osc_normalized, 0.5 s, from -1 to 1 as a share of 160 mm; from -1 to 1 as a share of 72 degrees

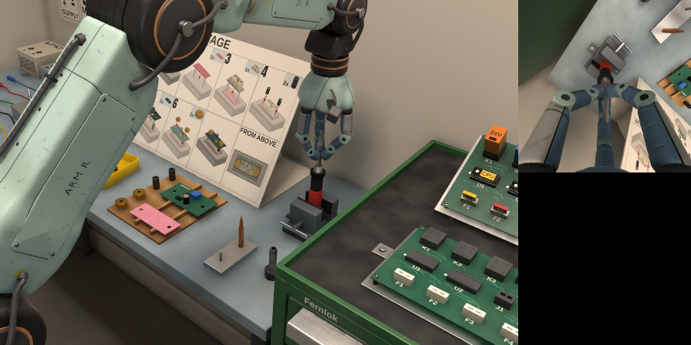R 551 113 167, 0 0 -100, -43 90 0, 3, tips 0 -9 147, 9 5 146, -8 4 146. Base. Camera -31 -481 641, 51 67 -54, 81 -59 3

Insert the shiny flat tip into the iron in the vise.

[0.000, -0.001, 0.013, 0.000, 0.000, 0.007, 0.88, -0.013, -0.084, 0.033, 0.132, 0.069, 0.076, -0.090, 0.029, 0.040, 0.000, 0.000, 0.000]
